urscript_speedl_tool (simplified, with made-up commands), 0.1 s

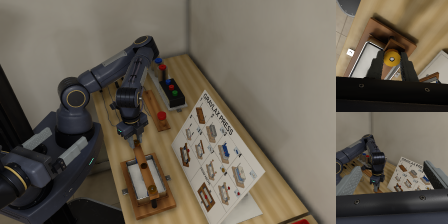R -263 496 477, 49 7 87, 86 -19 -47, 110. L -164 859 791, 0 100 1, 70 -1 71, 28. Base. Camera 993, -3 67 74, 100 5 0

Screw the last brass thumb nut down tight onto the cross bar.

right: speedl(in_tool([0.000, 0.000, 0.000, 0.00, 0.00, 0.00]), a=5)
right: rq_move(0)
left: speedl(in_tool([0.000, 0.000, 0.000, -0.01, 0.00, 1.53]), a=5)
left: rq_move(252)
set_base([0.000, 0.000, 0.00])
